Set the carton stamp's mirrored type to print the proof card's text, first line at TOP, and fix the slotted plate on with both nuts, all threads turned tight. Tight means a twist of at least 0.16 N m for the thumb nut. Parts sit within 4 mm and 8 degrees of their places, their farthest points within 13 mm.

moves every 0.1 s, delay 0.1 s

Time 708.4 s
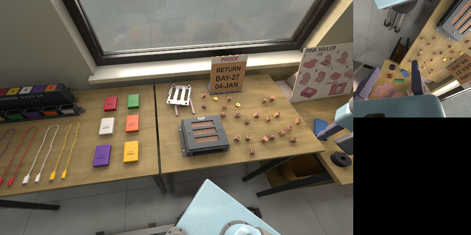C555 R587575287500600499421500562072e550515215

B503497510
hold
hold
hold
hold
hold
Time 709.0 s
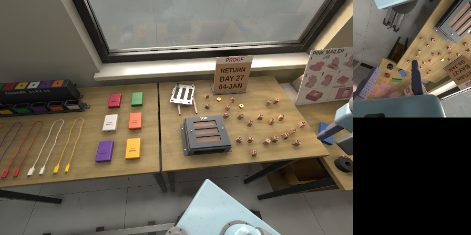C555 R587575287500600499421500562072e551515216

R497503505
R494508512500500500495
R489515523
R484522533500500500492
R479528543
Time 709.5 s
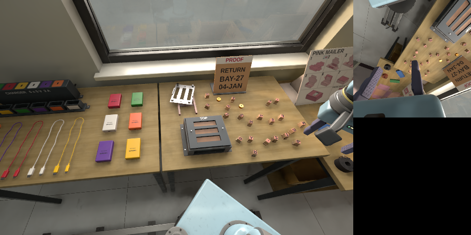C555 R583580294500600499422500562065e553514220

R477531547500500500494
R475532550
R475532550501499500495
R476532550
R475533551501500500494
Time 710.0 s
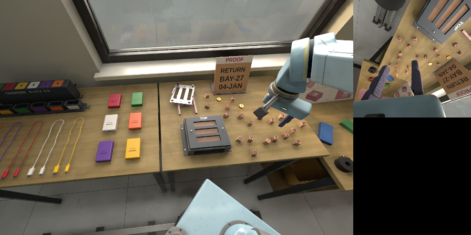C555 R570598323500600499421501561050e564516249

R475533550
R475533550501500500495
R476532549
R476533550501500500494
R477533550
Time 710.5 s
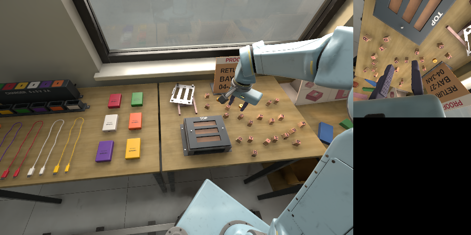C555 R557614347500600499421500561037e567525272

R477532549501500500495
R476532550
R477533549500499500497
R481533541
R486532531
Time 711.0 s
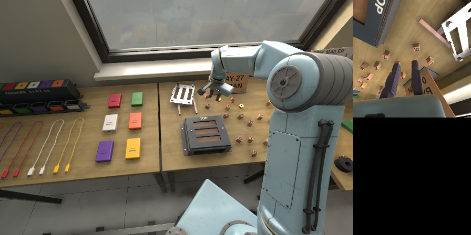C555 R544634374500600499420500561025e561548303

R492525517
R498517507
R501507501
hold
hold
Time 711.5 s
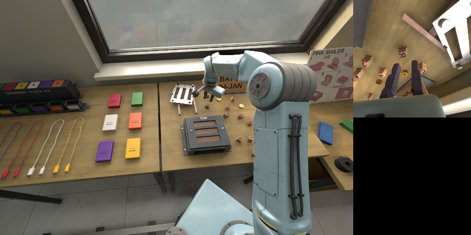C555 R542642379500600499420500561025e559555309

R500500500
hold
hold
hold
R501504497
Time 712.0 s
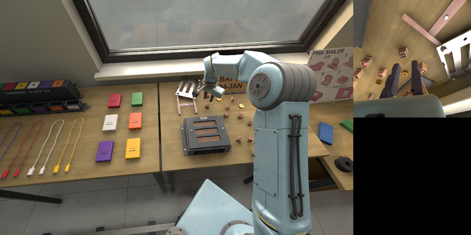C555 R542642379500600500420500561025e559555309

R502510494
R502517493
R502522494
R501521496
R501515498501500500490
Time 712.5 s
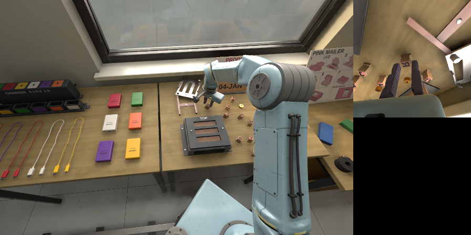C555 R542650376500600499421500561025e560556309

R501508499
R502502499
hold
R500500500500500500494
hold
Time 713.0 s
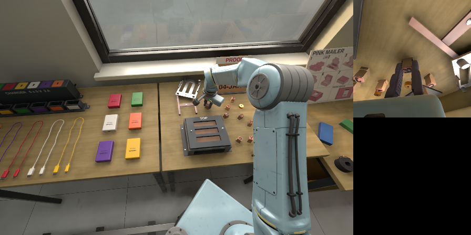C555 R543653376500600500421499561018e560557310

hold
hold
R500493500
R500485500
R500472500
R500461499500501500500
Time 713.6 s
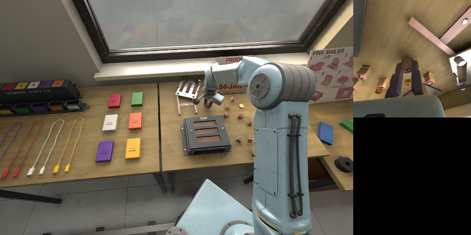C555 R543650376500600500421499561018e560555309

R501453492500506500500
R501451483499512500500
R502462469499521500500
R502476458500530500500
R504488452500534500500
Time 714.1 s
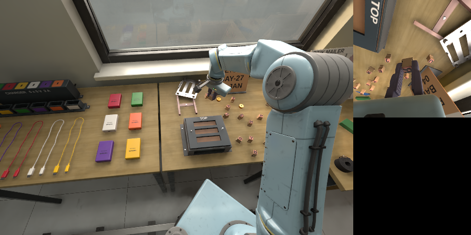C555 R543627368500600500433500575018e559541296

R504496451500534500500
R503500457500530500500
R502501467500523500500
R501505480500514500500
R501507490500507500500
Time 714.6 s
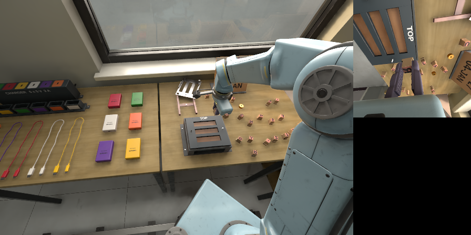C555 R545624345501600501484499599018e555528278

R500506497
hold
R500500500500500500500
hold
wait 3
R500505500
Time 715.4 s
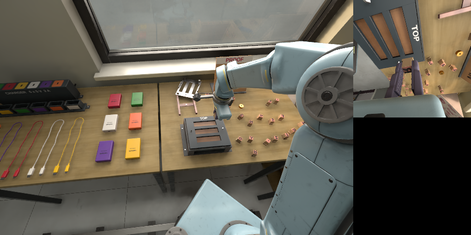C555 R545626342501600501490499600018e555527277

R500509499499500500500
R500511499
R500510499
R500511499
R500512499
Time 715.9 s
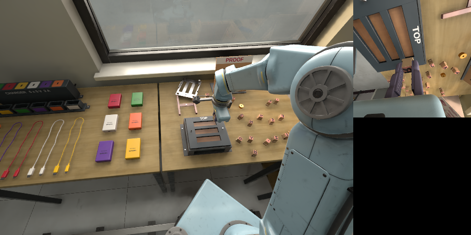C555 R545631342501600500490500600018e555528280

R500512499
R500511500e504504507
R500508500e504504506
R500506500
R501504500
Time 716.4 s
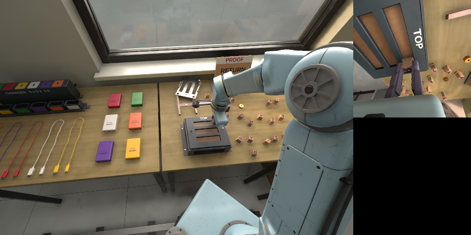C555 R545637342501600500490500600018e555531283

R502503500
R502503500
R500502500
hold
hold
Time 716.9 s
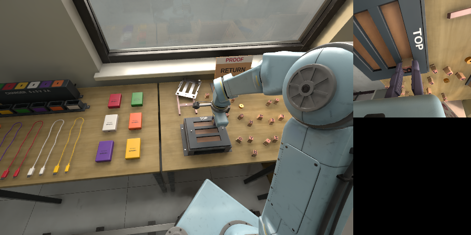C555 R546638342501600500490500600018e556531284

R500500500
hold
hold
R500500500500500500510
R500500500500500500507
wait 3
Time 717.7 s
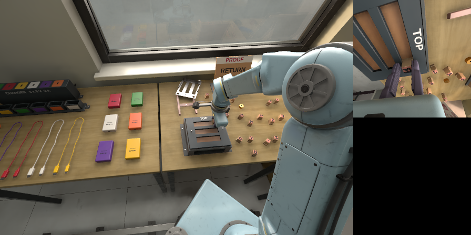C555 R546638342501600500490500600025e556531284

hold
R500499500
R500497501
R500492501
R500486501500499500500
R504482501500493500500
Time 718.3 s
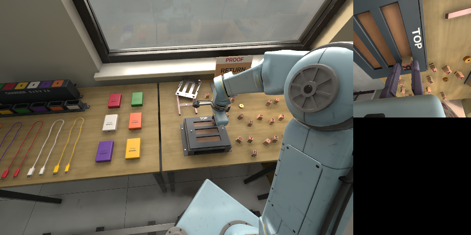C555 R546635342501600500490500599025e556530282

R510482503500486500500
R516489506500475500500
R521497508499466500500
R525501509499461500500
R526501509500459500500
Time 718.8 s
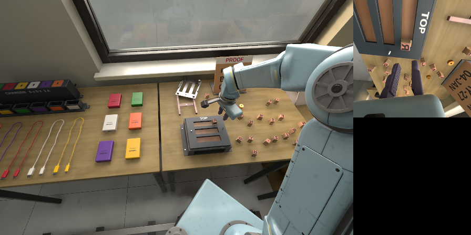C555 R554630345500600500450501586025e562529281

R525500509500460500500
R525500509500460500500
R526500509500459500500
R525500508500460500500
R526501509500459500500
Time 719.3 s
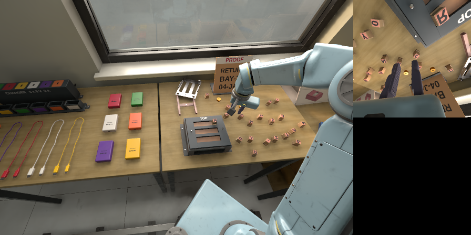C555 R569630350500600500402500520025e577533284

R526501509501460500500
R525504509501461499500
R523509508500462499500
R518521506500470500500
R513531504500480500500
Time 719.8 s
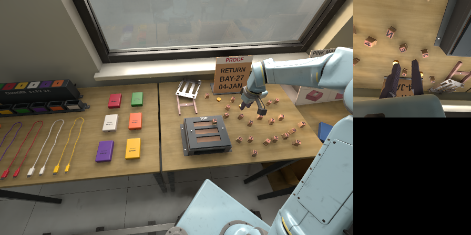C555 R581633355500600500410500456025e586537286

R506529502500490500500
R502519501
R500509499
R500503500500500500500
hold
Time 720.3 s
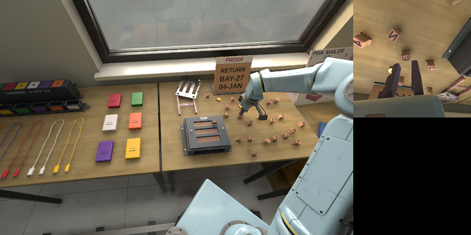C555 R583644355500600500417500444025e591544291

R500500500
hold
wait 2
R502507500
R503513500
R502517500500501500500
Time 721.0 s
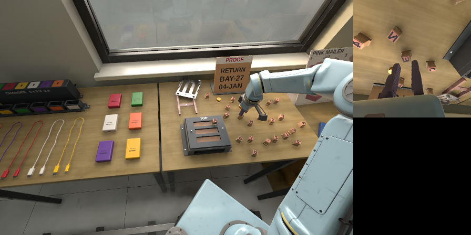C555 R584646355500600500417500444025e592544292

R500516500
R500513500
R500509500500500500491
R501505500
R502502501
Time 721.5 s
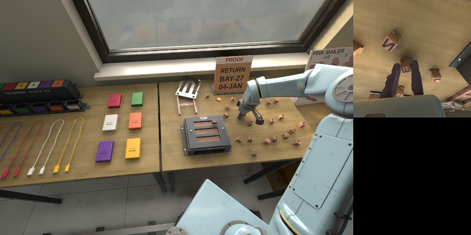C555 R584653355500600500416500445022e593548295

R502501501
R501501501500500500494
hold
hold
hold
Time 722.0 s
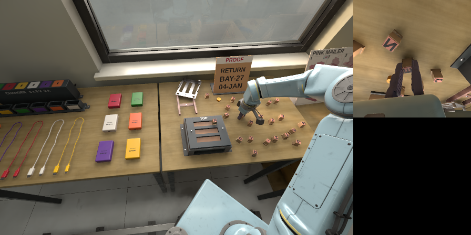C555 R585653356500600500416500445018e593548295

R500494500
R499485500
R498470499500502500500
R495459498500507500500
R487454496500518500500
R479457494500528500500
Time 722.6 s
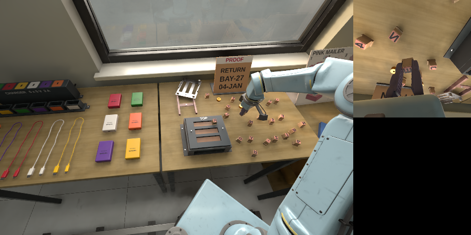C555 R584641355500600500414500449018e590542290

R473469492500535500500e476481485
R472484491500538500500
R471494491499539501500
R470498491499539501500
R471500491500539500500
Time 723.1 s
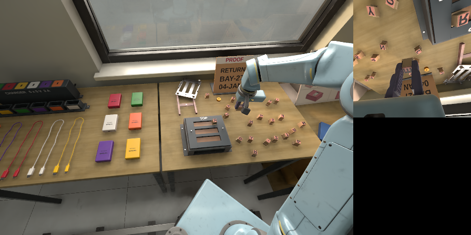C555 R570627351500600500401500511018e577533283

R471500490500540500500
R471500490500539500500
R471500491500539500500
R471500492500539500500
R472500491499539501500
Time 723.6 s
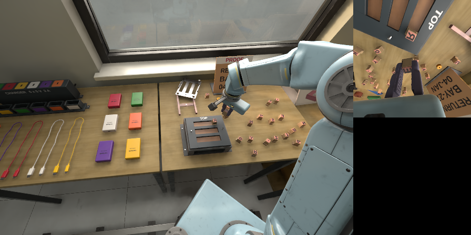C555 R554627346500600500435500576018e564529280

R475500492500535501500
R479501493500530500500
R486504495500520500500
R492507497500510500500
R498505499500503500500
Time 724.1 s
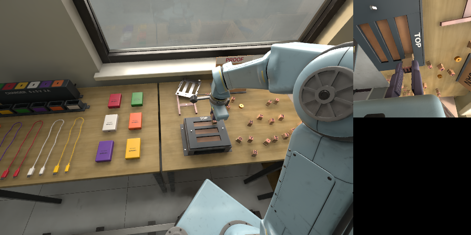C555 R542628342500600500487500599018e555528279

R500502500
hold
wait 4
R499503500500501500500
R499507500
R499510500
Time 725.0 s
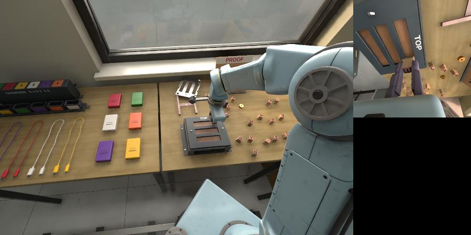C555 R541630341500600500491500600018e554529280

R500512499
R500512499
R500511500
R500508500
R500507500
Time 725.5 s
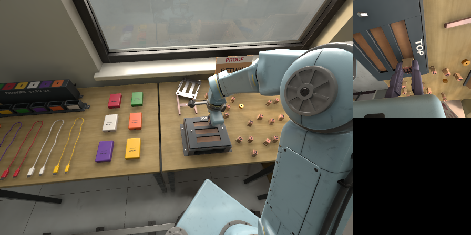C555 R541636341500600500491500600018e553530282

R502504500
R503503500
R502502500
R500502500
hold
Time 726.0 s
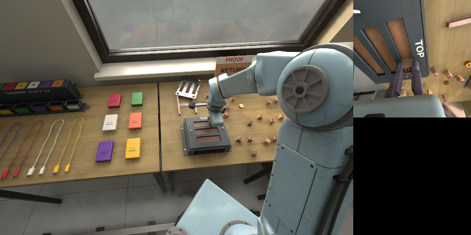C555 R542638341500600500491500600018e553531284

R500501500
hold
hold
R500501500500500501510
R500501500500500501507
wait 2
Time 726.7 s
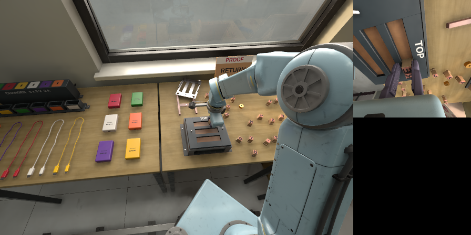C555 R541638341499600499491500600025e554531284

hold
hold
R500499500
R500497501
R500493501
R501488500
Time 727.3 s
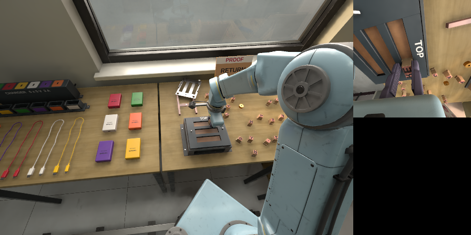C555 R541637341499600499491500600025e554531283

R505483500
R512481499
R526487498
R539495496500501499500
R551500495
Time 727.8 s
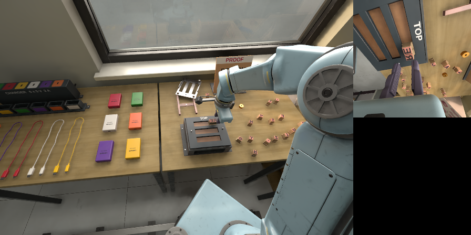C555 R550630341499600500491500600025e557528279

R558500494500501500500
R561500493
R561500493500501500500
R559500493500502499500
R560500494e528503498
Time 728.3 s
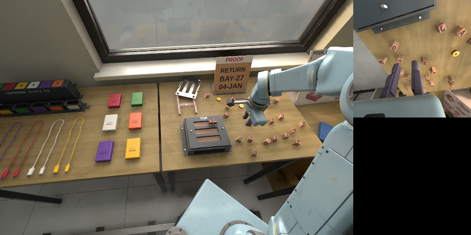C555 R581630338499600500493500600025e569527276

R560500494
R561500494500501500500
R560500493
R559502493500502499500
R554506494
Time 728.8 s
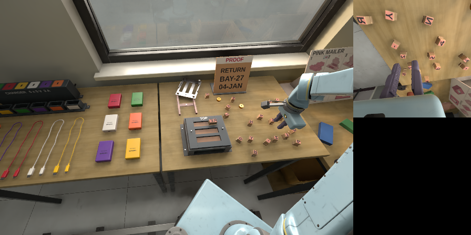C555 R613630334500600500495500600025e584530276

R546513495
R533523497
R519530498
R507526499
R502517499
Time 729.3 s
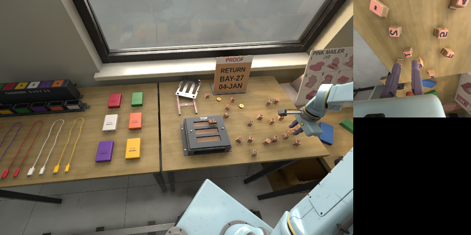C555 R632641332500600500496500600025e597538280

R500508500
hold
hold
hold
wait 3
R499507500500501500500
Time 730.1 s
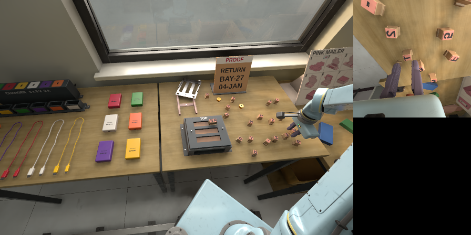C555 R632644332500600500496500600025e598540282

R498513500
R499516501
R500516500
R500514500
R500510499500500500491
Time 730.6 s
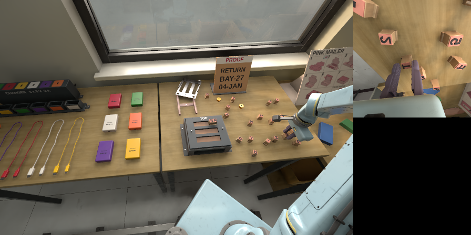C555 R632652333500600500497500600025e600543285

R500505499
R500502498
hold
R500501499500500500494
hold
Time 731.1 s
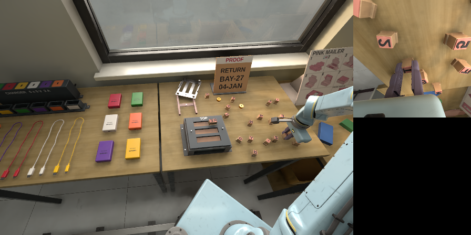C555 R632653332500600500497500600018e601544285

hold
R500494500
R500485500
R497470500500497500500
R493460501500493500500
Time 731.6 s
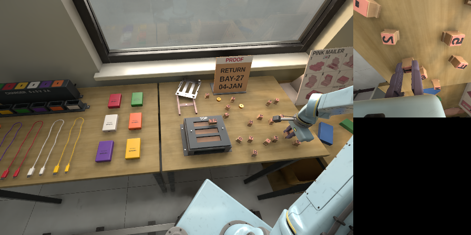C555 R631646332500600500495500600018e598540282

R483456501500483500500
R472458502500473501500
R464469502499466501500
R462484502499463500500
R461494503500461500500
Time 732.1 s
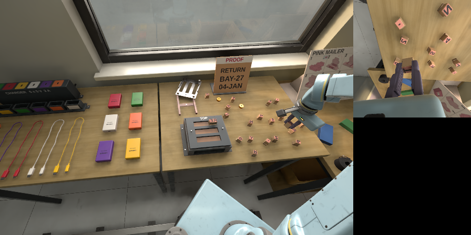C555 R616628333500600500447500584018e589530272

R460498502500461500500
R459500503500461501500
R460500503500462501500
R460500502500461500500
R460500502500462500500
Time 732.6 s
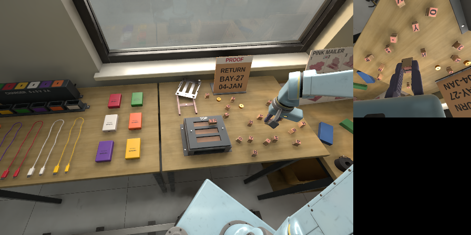C555 R596627334500600500406500533018e585528270

R460500503500462501500
R460500502500461501500
R460500502500461500500e498501503
R460500502500461500500
R460500502500461501500
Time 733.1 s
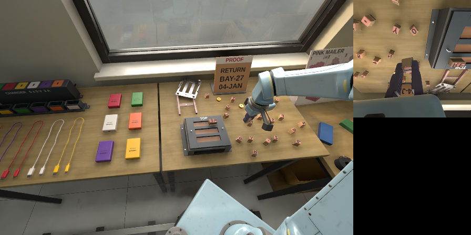C555 R574627335500600499408499460018e582527271

R460500502500462501500
R460500502500462501500
R460500503500462501500
R460500502501462501500
R461500502501462501500
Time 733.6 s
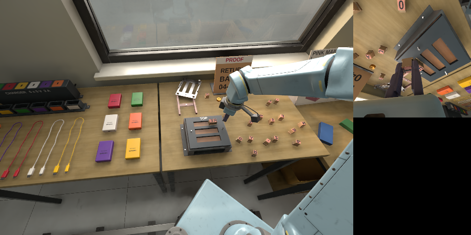C555 R553627336499600498458498409018e580529276

R465500501500466501500
R472501502500473500500
R482505501500483500500
R491508500500491501500
hold
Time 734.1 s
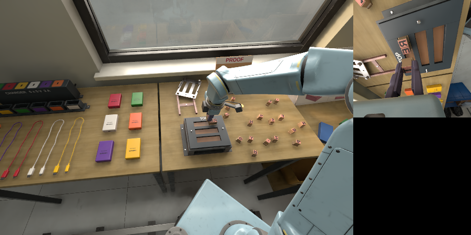C555 R538629336499600498509498400018e578532283

R500502500
hold
hold
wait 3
R500502500501499499500
R501506501501499498500
